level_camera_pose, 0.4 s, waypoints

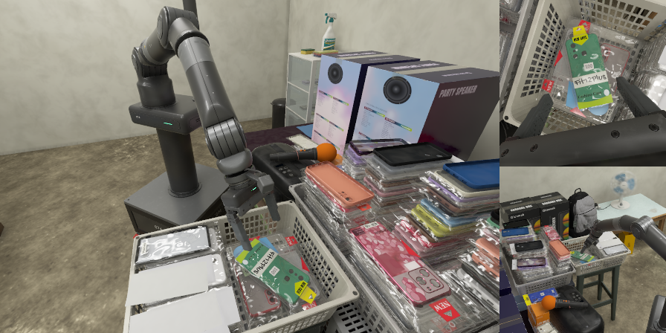R 17 426 402, 32 91 -26, -62 -1 -78, 102. Camera 715, -1 53 85, 100 3 0
R504606350532591474438499422102

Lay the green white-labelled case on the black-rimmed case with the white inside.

R511624342536590476437505423102
